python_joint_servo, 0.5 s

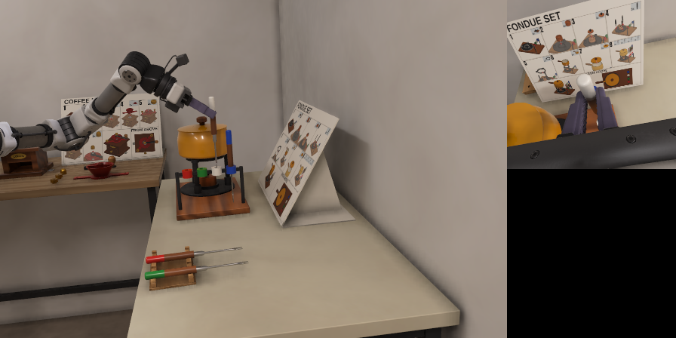R joints -62 80 61 112 128 81 -41, 849 104 278, 82 2 -58, 3 -100 0, 14. Torso joints 610. Base. Camera 810 -1151 445, 11 96 -25, 99 -13 -6
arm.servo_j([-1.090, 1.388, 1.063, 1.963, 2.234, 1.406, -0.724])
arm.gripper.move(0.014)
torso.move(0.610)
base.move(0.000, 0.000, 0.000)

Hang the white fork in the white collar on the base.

arm.servo_j([-1.140, 1.266, 1.178, 2.020, 2.359, 1.336, -0.733])
arm.gripper.move(0.007)
